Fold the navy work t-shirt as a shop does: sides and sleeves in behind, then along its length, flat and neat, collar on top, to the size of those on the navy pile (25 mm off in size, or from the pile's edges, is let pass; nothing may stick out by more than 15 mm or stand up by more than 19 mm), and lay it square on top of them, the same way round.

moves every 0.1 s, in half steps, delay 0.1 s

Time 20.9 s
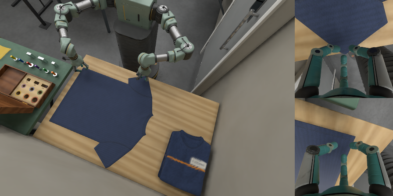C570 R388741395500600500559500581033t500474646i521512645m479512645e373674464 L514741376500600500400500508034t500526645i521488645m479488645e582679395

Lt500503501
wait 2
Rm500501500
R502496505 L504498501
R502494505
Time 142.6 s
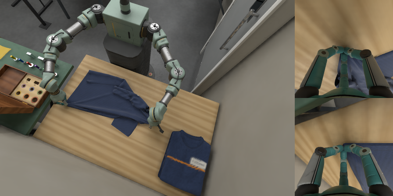C570 R362748322493597475591517538002t500490644i508504643m492503643e369683408 L530746283500600491448492415001t500508644i509497645m492497644e564684351

hold
hold
hold
hold
Lt500495497i490504494m509504495
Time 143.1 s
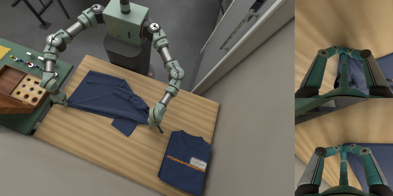C570 R362748322493597475591517538002t500490644i508504643m492503643e369683408 L530747282500599489448491415001t500508644i509497645m492497644e564685351

L499496502t500500499i495501497m504501498
Lt500513502i508493501m491494502
L499494502t500509503i506495502m493495503
L499494502t500518502i515490502m485490502
L499492502t500505501i506496501m493496501
L501490504t500511500i510494500m489494500
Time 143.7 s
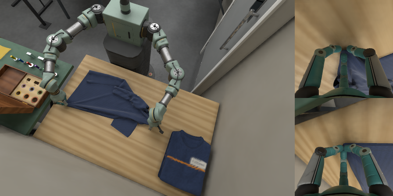C570 R362748322493597475591517538002t500490644i508504643m492503643e369683408 L530747282500599490448491415026t500522646i518490646m483490646e564685351

L501486504t500503500i503498500m496498500
L501480504t500511500i510494500m491494500
L501472503t500503500i504498500m497498500
L501464504t500510500i510494500m491494500
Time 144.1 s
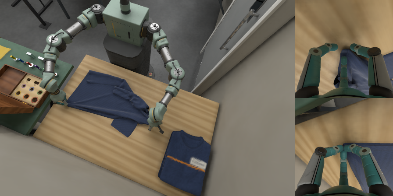C570 R362748322493597475591517538002t500490644i508504643m492503643e369683408 L530745282500599489448491415046t500532647i527485646m473485646e564683351

L501460504t500503500i503498500m496498500
L501460504t500511500i510494500m490494500
L501464504t500503500i503498500m497498500
L501472504t500511500i509495500m491495500
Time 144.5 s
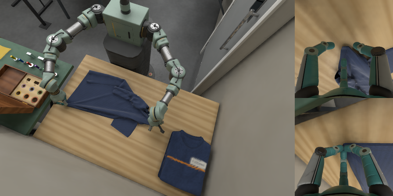C570 R362748322493597475591517538002t500490644i508504643m492503643e369683408 L531739282500599489448491415063t500540647i534480647m466480646e564680352

L501480504t500516500i514492500m486492500
Lt500517500i515491500m484491500
Lt500512500
hold
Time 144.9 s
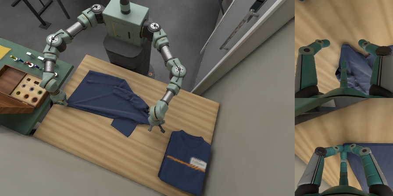C570 R362748322493597475591517538002t500490644i508504643m492503643e369683408 L531737283500599489448491415092t500555647i546473647m453473647e564679352

L499496502m498499500
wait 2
L499496504i501500500
L501492504
L500486506
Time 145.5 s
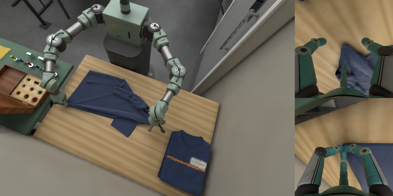C570 R362748322493597475591517538002t500490644i508504643m492503643e369683408 L531737282500599489448491415100t500558647i550471647m450471647e564679352

L502474511502498501500
L503458516
L505446523504496501500
L507440530504496499500
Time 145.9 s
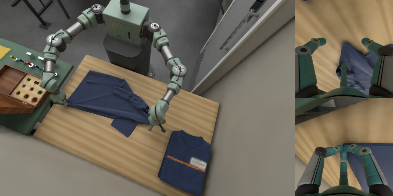C570 R362748322493597475591517538002t500490644i508504643m492503643e369683408 L531732284500600490449491414100t500558647i550471647m450471647e566676352

L508444537506494500500
L508450543
L508458549506496500500
L506464555504496499500
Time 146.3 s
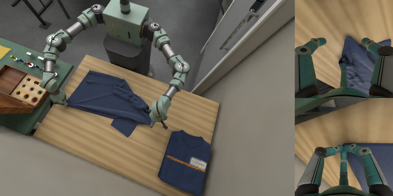C570 R362748322493597475591517538002t500490644i508504643m492503643e369683408 L533724290500600493451494413100t500558647i550471647m450471647e570671355

L504468561506496500500
L503470565506496500500
L503472571
L503476577506496500500
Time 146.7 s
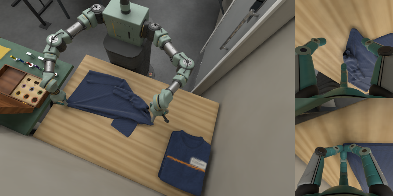C570 R362748322493597475591517538002t500490644i508504643m492503643e369683408 L534719299500600496453496412100t500558647i550471647m450471647e576669359

L502482579
L501486577504496499500
L500490566504498499500
L499494551
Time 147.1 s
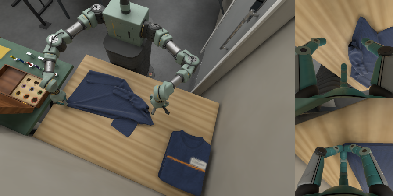C570 R362748322493597475591517538002t500490644i508504643m492503643e369683408 L534716313500600498455499411100t500558647i550471647m450471647e583669364

L499496534
hold
L499496508
hold
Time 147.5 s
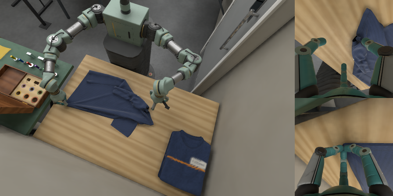C570 R362748322493597475591517538002t500490644i508504643m492503643e369683408 L534716317500600499455500411100t500558647i550471647m450471647e585669365

hold
L496500501500498500500t500499500i499500500m501501500
L490504499500496500500t500496500i497502500m503502500
L480514495500494500500i495502500m504503500
L471520492500490500500t500498500i497501500m503501500
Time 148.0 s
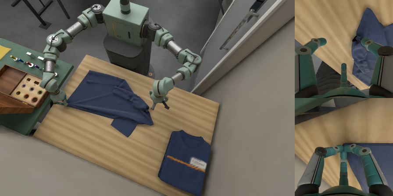C570 R362748322493597475591517538002t500490644i508504643m492503643e369683408 L533718316500600500457500409093t500555647i547473647m452473647e584670364

L462530489500488500500t500497500i496502500m504502500
L456534487500486500500t500494500i496503500m504502500
L452536485500486500500t500492500i496503500m504503500
L452536485500486500500t500495500i496503500m504503500
